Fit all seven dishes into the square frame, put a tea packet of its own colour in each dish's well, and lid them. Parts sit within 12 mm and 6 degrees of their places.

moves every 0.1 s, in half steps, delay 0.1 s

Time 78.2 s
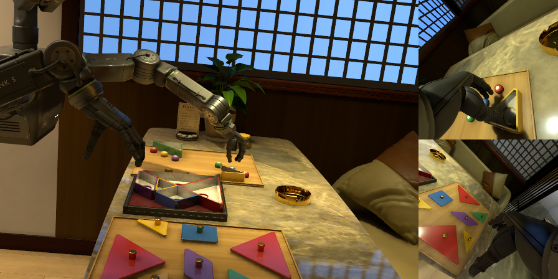C513 R461568486500600500600500502080t513490603i518589604m503590605r489590602l476588586e373558467 L533616676500600499428499431024t513479604i520442605m505442605r492466555l482467550e450546687

L498522501
hold
hold
L498502501
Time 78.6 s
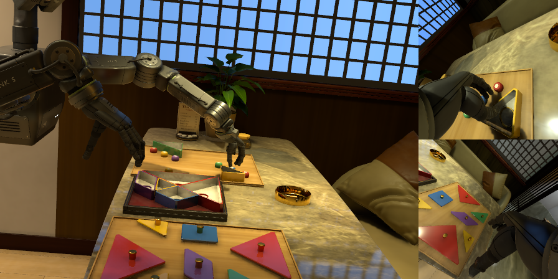C513 R461568486500600500600500502080t513490603i518589604m503590605r489590602l476588586e373558467 L534619676500600500431500427024t513479604i520442605m505442605r492466555l482467550e451548686

hold
hold
hold
L498506501500498500500t500495500i500505500m500505500
L500514500
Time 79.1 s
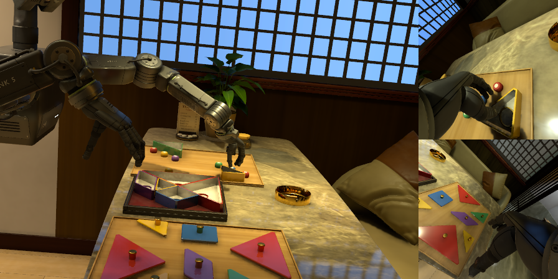C513 R461568486500600500600500502080t513490603i518589604m503590605r489590602l476588586e373558467 L534619676500600500431500428024t513479604i520443605m505443605r492466555l482467550e451548685

L500522500i500505500m500505500
L499528498t500496500i500505500m500505500
L497526499t500496500i500505500m500505500
L498520501t499496500i500505500m500506500
